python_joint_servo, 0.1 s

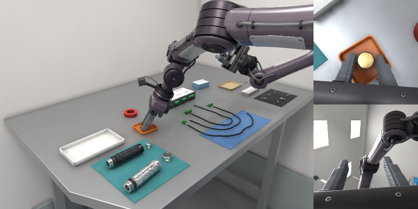R joints 63 22 -101 52 75 59 -155, 570 12 274, -8 88 46, 13 47 -87, 59. L joints 88 19 -121 53 -63 -11 1, 672 284 20, 29 36 -89, 79 -62 0, 34. Torso joints 734. Camera 2 756 472, 72 -56 -41, -62 -79 0
right.servo_j([1.099, 0.380, -1.757, 0.913, 1.306, 1.028, -2.710])
right.gripper.move(0.059)
left.servo_j([1.541, 0.329, -2.104, 0.922, -1.107, -0.192, 0.009])
left.gripper.move(0.034)
torso.move(0.734)

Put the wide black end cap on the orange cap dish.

left.servo_j([1.543, 0.333, -2.103, 0.929, -1.108, -0.193, 0.011])
left.gripper.move(0.043)
